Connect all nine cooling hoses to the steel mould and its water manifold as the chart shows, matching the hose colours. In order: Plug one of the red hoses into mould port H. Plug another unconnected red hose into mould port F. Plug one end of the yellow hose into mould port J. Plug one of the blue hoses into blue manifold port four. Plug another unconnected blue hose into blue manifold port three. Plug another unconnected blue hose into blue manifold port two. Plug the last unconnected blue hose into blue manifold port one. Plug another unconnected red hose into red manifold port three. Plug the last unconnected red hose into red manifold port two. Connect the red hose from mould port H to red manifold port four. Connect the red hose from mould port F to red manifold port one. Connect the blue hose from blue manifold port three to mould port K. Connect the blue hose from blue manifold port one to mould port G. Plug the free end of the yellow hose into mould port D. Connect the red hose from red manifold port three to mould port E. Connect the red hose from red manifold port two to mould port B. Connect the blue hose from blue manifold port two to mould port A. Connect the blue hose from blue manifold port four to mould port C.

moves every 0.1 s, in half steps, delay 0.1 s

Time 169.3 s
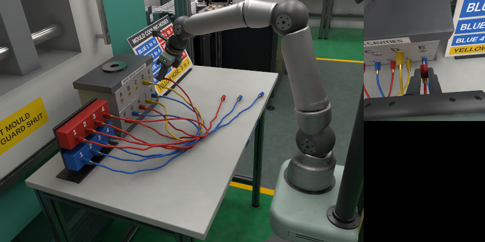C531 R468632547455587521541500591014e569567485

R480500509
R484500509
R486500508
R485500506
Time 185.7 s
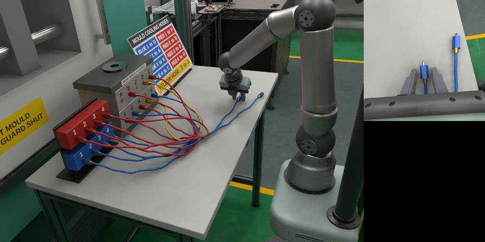C531 R546665556523587544589500454029e583563475

hold
hold
hold
R499496498
R494474497500496500500
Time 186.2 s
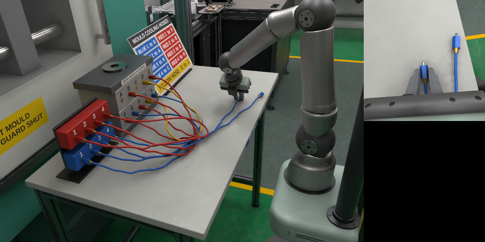C531 R546665556523587544589500454016e583563475

R488448495500490500500
R484426491500478500500
R478412489500468500500
R466410479500464500500
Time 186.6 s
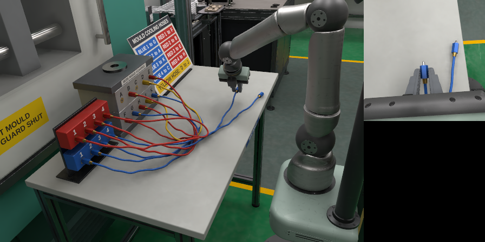C531 R544655555519587546592500462016e589562470

R451418472500462500500
R436438462500462500500
R424456452500462500500
R417470447500462500500
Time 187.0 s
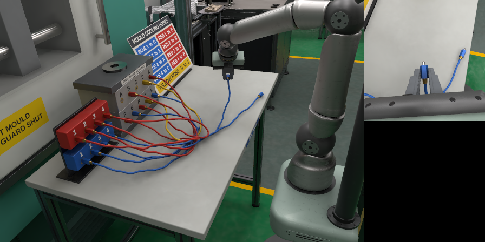C531 R534637549505587550599500490016e597562464

R416478445500462500500
R415482443500462500500
R413480444498462501500
R413480444498462501500
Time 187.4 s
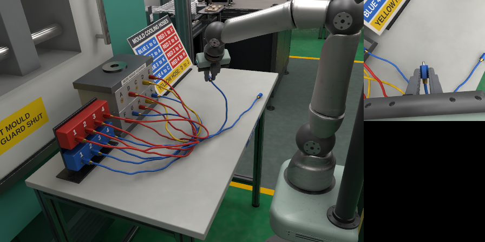C531 R513631535489586549597500522016e597562464

R415480443500462500500
R415482443500462500500
R413484444498462501500
R413486444499462503500
